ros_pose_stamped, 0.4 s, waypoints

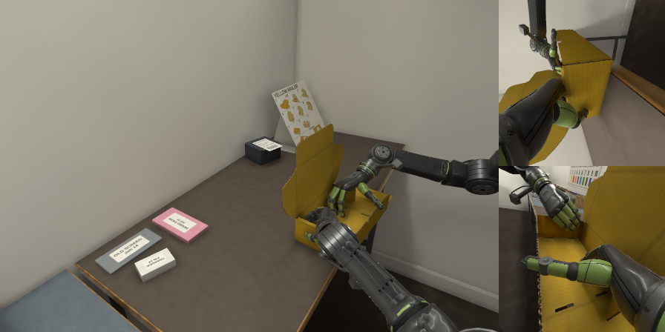R 500 -164 818, -5 47 -88, 76 59 27, 52, tips 109 7 79, 21 66 126, 4 81 125, -12 81 121, -34 58 108. L 574 8 847, 73 -30 -61, 37 93 -2, 3, tips 15 -41 122, 21 -60 123, 5 -58 125, -12 -58 121, -27 -60 109. Base. Camera 422 644 1396, 41 -79 -46, -90 -44 -4
right_pose: {position: {x: 0.4999, y: -0.1645, z: 0.8182}, orientation: {x: -0.399, y: -0.884, z: -0.210, w: 0.122}}
right_gripper: {position: 0.0515}
right_thumb: {thumb_x: 0.1086, thumb_y: 0.0068, thumb_z: 0.0791}
right_index: {index_x: 0.0214, index_y: 0.0658, index_z: 0.1257}
right_middle: {middle_x: 0.0044, middle_y: 0.0810, middle_z: 0.1252}
right_ring: {ring_x: -0.0124, ring_y: 0.0807, ring_z: 0.1211}
right_little: {little_x: -0.0338, little_y: 0.0578, little_z: 0.1083}
left_pose: {position: {x: 0.5738, y: 0.0079, z: 0.8467}, orientation: {x: 0.163, y: 0.883, z: -0.091, w: 0.431}}
left_gripper: {position: 0.0028}
left_thumb: {thumb_x: 0.0154, thumb_y: -0.0413, thumb_z: 0.1221}
left_index: {index_x: 0.0209, index_y: -0.0598, index_z: 0.1235}
left_middle: {middle_x: 0.0047, middle_y: -0.0584, middle_z: 0.1250}
left_ring: {ring_x: -0.0123, ring_y: -0.0584, ring_z: 0.1214}
left_little: {little_x: -0.0270, little_y: -0.0597, little_z: 0.1089}
base: {forward: 0.0000, left: 0.0000, turn_left: 0.000}

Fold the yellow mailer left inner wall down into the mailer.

right_pose: {position: {x: 0.4978, y: -0.1641, z: 0.8078}, orientation: {x: -0.396, y: -0.885, z: -0.214, w: 0.119}}
right_gripper: {position: 0.0528}
right_thumb: {thumb_x: 0.0962, thumb_y: 0.0054, thumb_z: 0.0950}
right_index: {index_x: 0.0208, index_y: 0.0663, index_z: 0.1250}
right_middle: {middle_x: 0.0045, middle_y: 0.0808, middle_z: 0.1252}
right_ring: {ring_x: -0.0125, ring_y: 0.0808, ring_z: 0.1210}
right_little: {little_x: -0.0336, little_y: 0.0579, little_z: 0.1082}
left_pose: {position: {x: 0.5721, y: 0.0079, z: 0.8285}, orientation: {x: 0.162, y: 0.884, z: -0.092, w: 0.428}}
left_gripper: {position: 0.0000}
left_thumb: {thumb_x: 0.0177, thumb_y: -0.0531, thumb_z: 0.1182}
left_index: {index_x: 0.0213, index_y: -0.0604, index_z: 0.1235}
left_middle: {middle_x: 0.0047, middle_y: -0.0494, middle_z: 0.1210}
left_ring: {ring_x: -0.0122, ring_y: -0.0553, ring_z: 0.1204}
left_little: {little_x: -0.0271, little_y: -0.0596, little_z: 0.1089}
